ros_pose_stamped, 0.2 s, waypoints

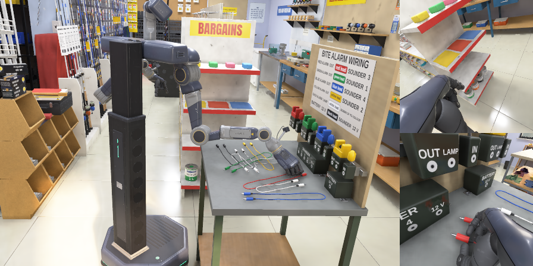R 302 -720 -3, 48 -16 -86, -32 -95 0, 8, tips 18 31 106, 18 63 107, 6 43 75, -10 40 66, -21 39 60. L 375 288 181, 4 -26 -97, -98 -17 0, 72, tips 15 12 123, 15 -106 124, 6 -44 74, -10 -40 66, -21 -39 59. Base. Camera -1055 -1277 661, 72 61 -33, 66 -75 5
right_pose: {position: {x: 0.3015, y: -0.7201, z: -0.0034}, orientation: {x: 0.953, y: -0.158, z: 0.257, w: 0.041}}
right_gripper: {position: 0.0076}
right_thumb: {thumb_x: 0.0178, thumb_y: 0.0308, thumb_z: 0.1062}
right_index: {index_x: 0.0179, index_y: 0.0635, index_z: 0.1073}
right_middle: {middle_x: 0.0058, middle_y: 0.0435, middle_z: 0.0746}
right_ring: {ring_x: -0.0098, ring_y: 0.0401, ring_z: 0.0661}
right_little: {little_x: -0.0215, little_y: 0.0391, little_z: 0.0595}
left_pose: {position: {x: 0.3751, y: 0.2875, z: 0.1812}, orientation: {x: 0.759, y: -0.637, z: 0.100, w: 0.085}}
left_gripper: {position: 0.0720}
left_thumb: {thumb_x: 0.0151, thumb_y: 0.0123, thumb_z: 0.1230}
left_index: {index_x: 0.0155, index_y: -0.1055, index_z: 0.1238}
left_middle: {middle_x: 0.0061, middle_y: -0.0438, middle_z: 0.0742}
left_ring: {ring_x: -0.0100, ring_y: -0.0400, ring_z: 0.0663}
left_little: {little_x: -0.0210, little_y: -0.0385, little_z: 0.0593}
base: {forward: 0.0000, left: 0.0000, turn_left: 0.000}

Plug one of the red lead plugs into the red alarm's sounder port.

right_pose: {position: {x: 0.3015, y: -0.7203, z: -0.0040}, orientation: {x: 0.953, y: -0.158, z: 0.256, w: 0.041}}
right_gripper: {position: 0.0014}
right_thumb: {thumb_x: 0.0177, thumb_y: 0.0353, thumb_z: 0.1062}
right_index: {index_x: 0.0179, index_y: 0.0599, index_z: 0.1082}
right_middle: {middle_x: 0.0058, middle_y: 0.0435, middle_z: 0.0747}
right_ring: {ring_x: -0.0099, ring_y: 0.0400, ring_z: 0.0663}
right_little: {little_x: -0.0213, little_y: 0.0391, little_z: 0.0598}
left_pose: {position: {x: 0.3752, y: 0.2872, z: 0.1813}, orientation: {x: 0.759, y: -0.637, z: 0.100, w: 0.084}}
left_thumb: {thumb_x: 0.0151, thumb_y: 0.0120, thumb_z: 0.1231}
left_index: {index_x: 0.0157, index_y: -0.1057, index_z: 0.1242}
left_middle: {middle_x: 0.0061, middle_y: -0.0438, middle_z: 0.0741}
left_ring: {ring_x: -0.0100, ring_y: -0.0401, ring_z: 0.0660}
left_little: {little_x: -0.0215, little_y: -0.0384, little_z: 0.0598}
base: {forward: 0.0001, left: 0.0000, turn_left: 0.000}
